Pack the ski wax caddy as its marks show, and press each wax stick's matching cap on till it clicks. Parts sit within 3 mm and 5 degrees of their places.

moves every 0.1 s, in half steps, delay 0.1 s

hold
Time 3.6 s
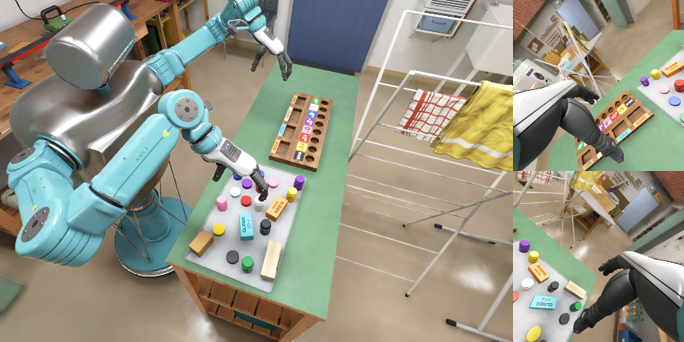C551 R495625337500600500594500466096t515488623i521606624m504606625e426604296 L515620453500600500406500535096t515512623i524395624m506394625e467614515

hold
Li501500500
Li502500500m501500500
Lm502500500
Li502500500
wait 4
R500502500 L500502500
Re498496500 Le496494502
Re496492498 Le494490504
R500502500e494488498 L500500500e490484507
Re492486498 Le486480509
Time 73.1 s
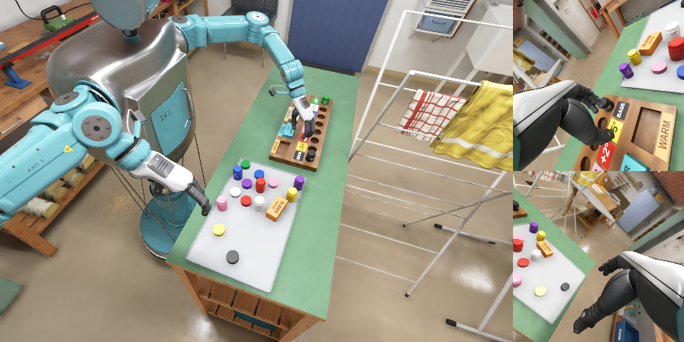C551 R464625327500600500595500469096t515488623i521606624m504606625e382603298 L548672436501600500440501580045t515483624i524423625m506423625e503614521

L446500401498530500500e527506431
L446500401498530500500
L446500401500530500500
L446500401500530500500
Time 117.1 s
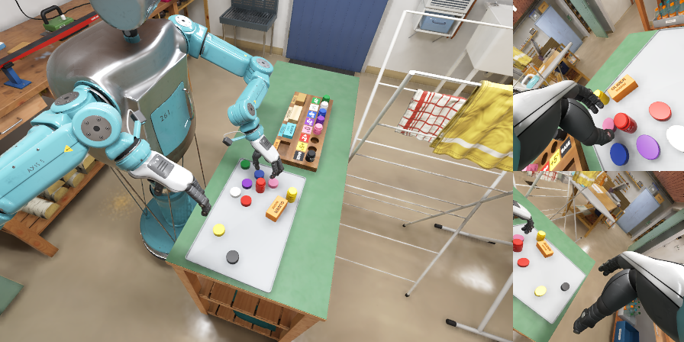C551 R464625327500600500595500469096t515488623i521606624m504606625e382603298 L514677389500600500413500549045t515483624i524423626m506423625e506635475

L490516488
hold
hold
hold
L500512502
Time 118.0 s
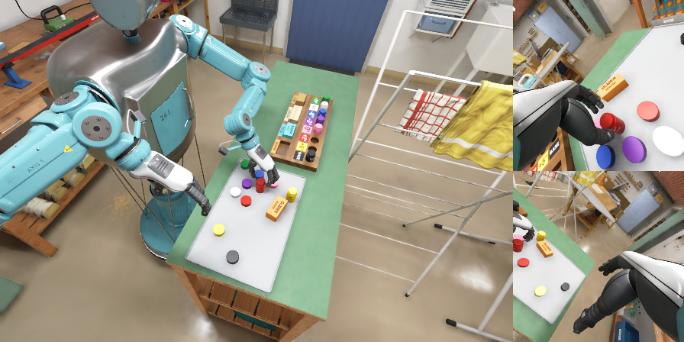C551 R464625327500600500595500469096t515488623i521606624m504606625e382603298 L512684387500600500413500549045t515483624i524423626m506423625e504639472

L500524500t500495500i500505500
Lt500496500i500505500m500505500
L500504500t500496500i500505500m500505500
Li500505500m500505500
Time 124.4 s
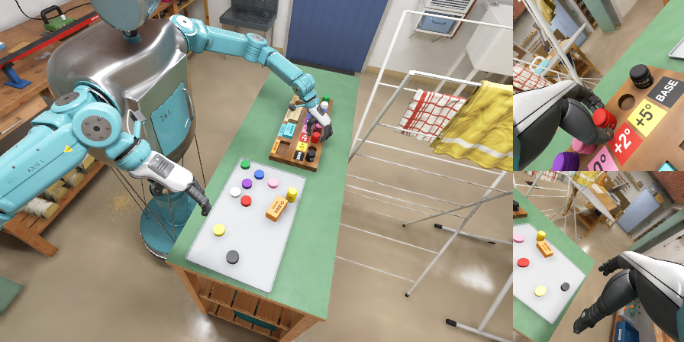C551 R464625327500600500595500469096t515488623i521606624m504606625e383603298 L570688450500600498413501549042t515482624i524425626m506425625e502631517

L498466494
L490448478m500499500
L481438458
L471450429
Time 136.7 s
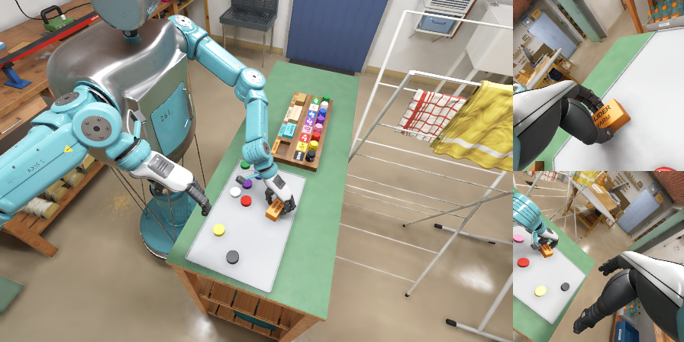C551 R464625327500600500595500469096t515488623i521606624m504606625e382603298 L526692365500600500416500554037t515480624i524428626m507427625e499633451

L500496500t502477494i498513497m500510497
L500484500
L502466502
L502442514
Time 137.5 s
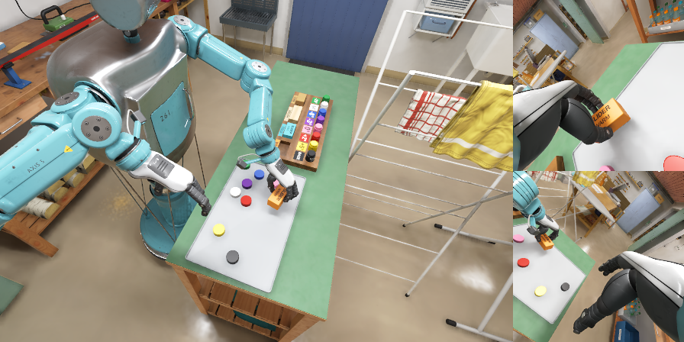C551 R464625327500600500595500469096t515488623i521606624m504606625e382603298 L527675373501600499415501553036t515479624i524428626m507428625e506625462

L514474602502488502500
L516488606500488500500
L516498608500490500500e512496598
L516502608502490500500e506494598
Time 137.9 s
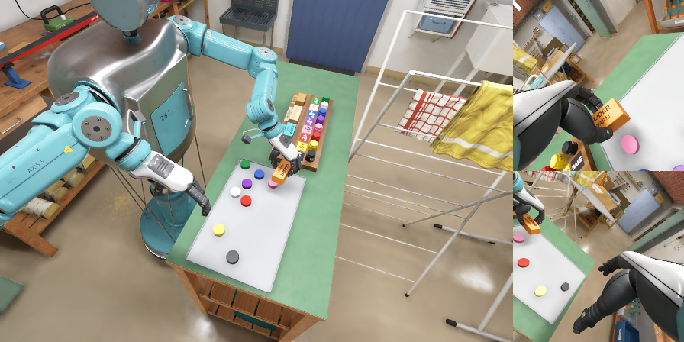C551 R464625327500600500595500469096t515488623i521606624m504606625e382603298 L530670394501600499411501545036t515479624i524428626m507428625e510624482

L514502606502490502500e498496596
L514502606500490502500e490498598
L516502606500490500500e484494598
L516510604500490500500e478496592
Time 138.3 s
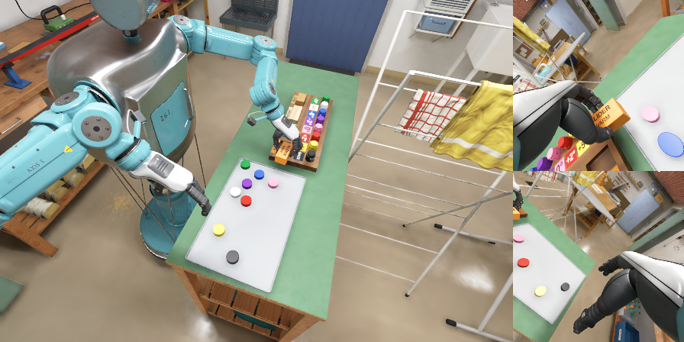C551 R464625327500600500595500469096t515488623i521606624m504606625e382603298 L533671416501600499408501539036t515479624i524428626m507428625e509623503

L514522596502490500500e474502585
L509544574502492500500e475514560
L507562548500492500500e479522536
L502560524
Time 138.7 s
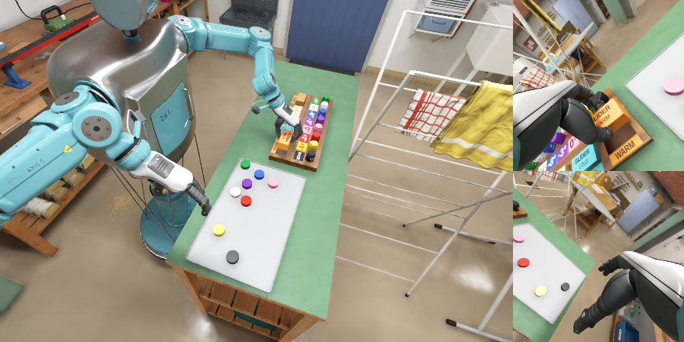C551 R464625327500600500595500469096t515488623i521606624m504606625e382603298 L536675433501600500406501533036t515479624i524428626m507428625e504624515

L502544510500496500500
L500524502
hold
hold
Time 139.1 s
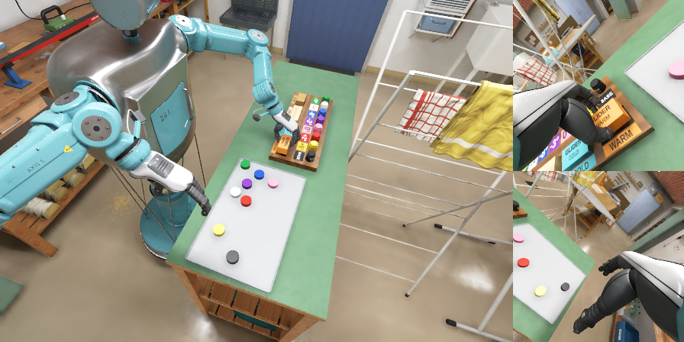C551 R464625327500600500595500469096t515488623i521606624m504606625e382603298 L536685437501600499405501530036t515479624i524428626m507428625e502629517

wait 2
L498502500500500502500
L498506500
L498510500
L500510500
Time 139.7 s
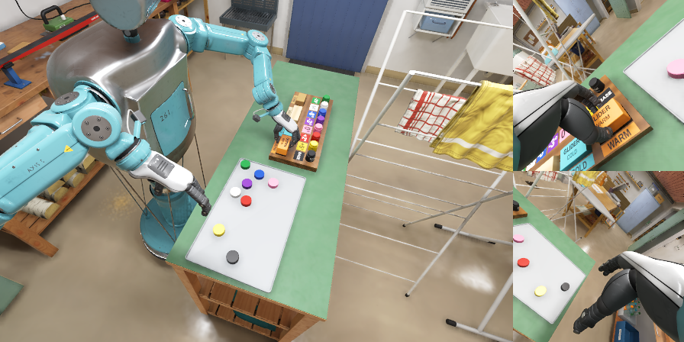C551 R464625327500600500595500469096t515488623i521606624m504606625e382603298 L536686436500600499405500530036t515479624i524428626m507428625e502629517

L500510500
L500510500
L500510500
L500508500
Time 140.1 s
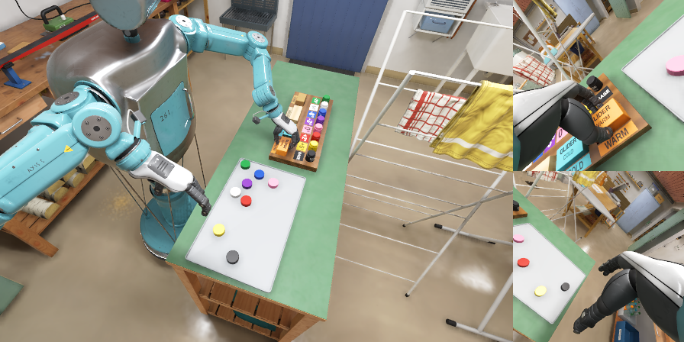C551 R464625327500600500595500469096t515488623i521606624m504606625e382603298 L536689436500600499405500530036t515479624i524428626m507428625e502630517

L500508500
L500510500
L500510500t501478494i499513497
L500508500
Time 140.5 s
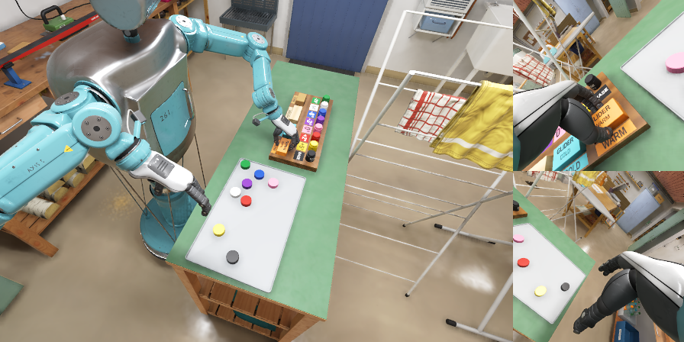C551 R464625327500600500595500469096t515488623i521606624m504606625e382603298 L536691436500600499405500530036t515479624i524428626m507428625e502631517

hold
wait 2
L500498500t501488498i499506499m500505499
Lt501500500i499500500m500501500
Lt500501500i500499500m500499500
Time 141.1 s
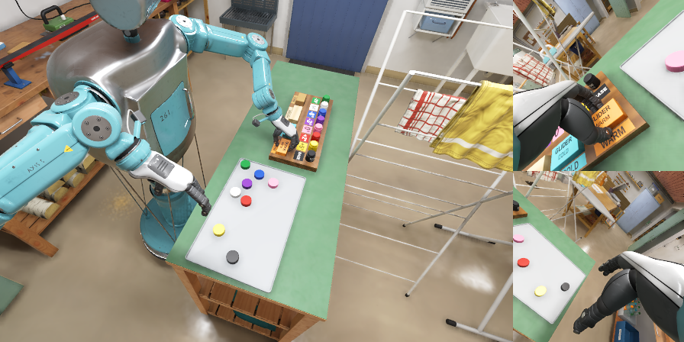C551 R464625327500600500595500469096t515488623i521606624m504606625e382603298 L536691436500600499405500530037t514479624i524428626m507427625e502632516

Lt500501500i500498500m500498500
Lt500501500i500498500m500497500
Lt500502500i500497500m500497500
Lt500505500i500494500m500495500
Lt500504500i500495500m500497500
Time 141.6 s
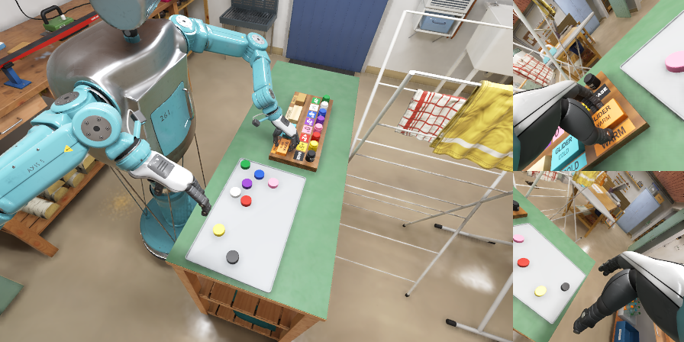C551 R464625327500600500595500469096t515488623i521606624m504606625e382603298 L536691436500600499405500530042t515482624i524425626m507424625e502631516

Lm500498500
hold
hold
L500498500t501502500i500498500m500498500
L498484500
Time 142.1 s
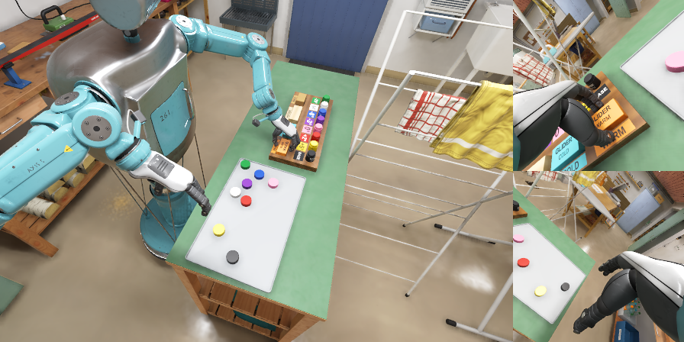C551 R464625327500600500595500469096t515488623i521606624m504606625e382603298 L536691436500600499405500530050t515486624i524420626m507421625e502631516

L496468500m500498500
L484448496t500501500
L470434493502504500500t500498500i500503500m500502500e510470502
L460442491502516500500t500495500i500502500e506470508
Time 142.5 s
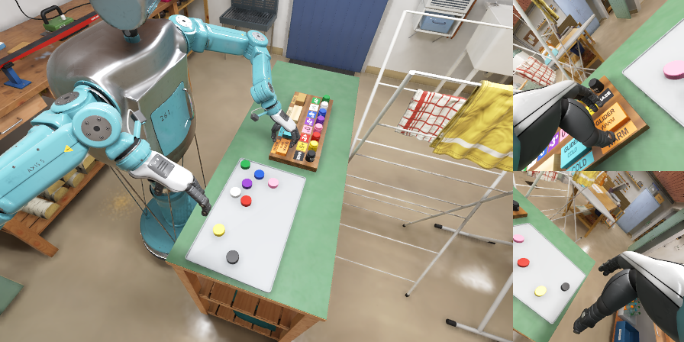C551 R464625327500600500595500469096t515488623i521606624m504606625e382603298 L533683436500600499405500530053t515487624i524419626m507419625e502629517

L452462489500528500500t500498500e500478514
L442478487500534500500t500495499i500503499m500503499
L432488485500536502500t500501500i500501500m500501500
L422494479500536502500
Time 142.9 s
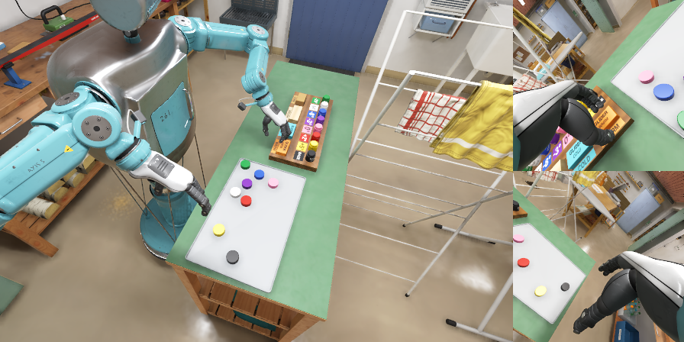C551 R464625327500600500595500469096t515488623i521606624m504606625e383603298 L522675433501600500413501549046t515483624i524422625m507422625e503624519

L415498474500536500500i500499500m500499500
L421500467500536500500
L433502461500536502500
L447506451500534502500e515504460
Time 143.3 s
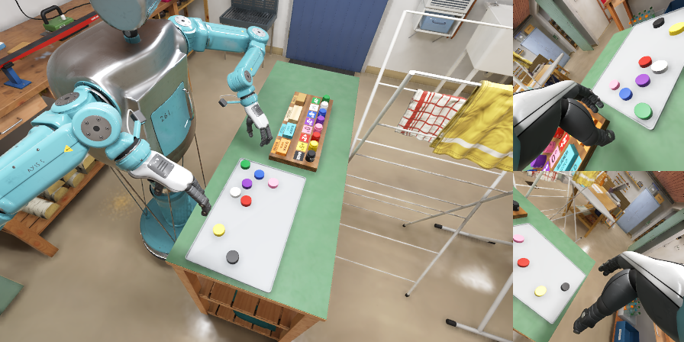C551 R464625327500600500595500469096t515488623i521606624m504606625e383603298 L504675426500600500431500572048t515485624i524421625m507422625e503626516

L459512443500534500500e517506450
L471534449500532500500e509516460
L483554464500528502500e500526476
L492556482500520502500e496524492
